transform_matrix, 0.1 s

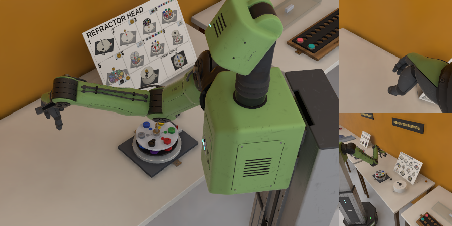R 513 -442 139, 0 0 -100, 42 -91 0, 46, tips 15 16 125, 24 77 125, 7 78 125, -10 40 66. Base. Camera 324 729 1286, -11 -71 -70, -99 14 1
matrix: 0.907 0.420 0.000 0.513 0.420 -0.907 -0.001 -0.442 0.000 0.001 -1.000 0.139; gripper: 0.046; thumb: 0.015 0.016 0.125; index: 0.024 0.077 0.125; middle: 0.007 0.078 0.125; ring: -0.010 0.040 0.066
base: 0.000 0.000 0.000

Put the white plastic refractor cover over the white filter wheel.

matrix: 0.907 0.421 0.003 0.511 0.421 -0.907 0.000 -0.442 0.003 0.002 -1.000 0.140
base: 0.000 0.000 -0.022
